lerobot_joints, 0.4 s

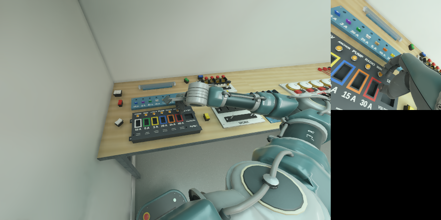R joints 62 80 -67 134 48 -77 72, 446 -266 70, 0 0 -100, 97 -26 0, 22, tips 15 28 124, 24 66 125, 6 66 125, -10 40 66, -21 39 59. Torso joints 597. Base. Camera 123 -37 516, 60 -27 -75, -41 -91 0
{"j1.pos": 61.7, "j2.pos": 79.8, "j3.pos": -66.7, "j4.pos": 134.3, "j5.pos": 48.1, "j6.pos": -77.2, "j7.pos": 72.5, "grip.pos": 23, "thumb_x.pos": 15.1, "thumb_y.pos": 28.3, "thumb_z.pos": 124.2, "index_x.pos": 23.6, "index_y.pos": 65.7, "index_z.pos": 124.9, "middle_x.pos": 6.1, "middle_y.pos": 65.5, "middle_z.pos": 124.9, "ring_x.pos": -9.8, "ring_y.pos": 40.3, "ring_z.pos": 65.8, "little_x.pos": -21.5, "little_y.pos": 39.3, "little_z.pos": 59.5, "t1.pos": 597.4, "forward.pos": 0.0, "left.pos": 0.0, "turn_left.pos": 0.0}

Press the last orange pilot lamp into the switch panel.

{"j1.pos": 58.3, "j2.pos": 79.4, "j3.pos": -68.7, "j4.pos": 133.0, "j5.pos": 43.6, "j6.pos": -74.0, "j7.pos": 74.0, "grip.pos": 23, "thumb_x.pos": 15.3, "thumb_y.pos": 28.3, "thumb_z.pos": 124.2, "index_x.pos": 23.6, "index_y.pos": 65.7, "index_z.pos": 124.8, "middle_x.pos": 6.1, "middle_y.pos": 65.6, "middle_z.pos": 124.9, "ring_x.pos": -9.8, "ring_y.pos": 40.3, "ring_z.pos": 65.9, "little_x.pos": -21.3, "little_y.pos": 39.2, "little_z.pos": 59.6, "t1.pos": 597.2, "forward.pos": 0.0, "left.pos": 0.0, "turn_left.pos": 0.0}
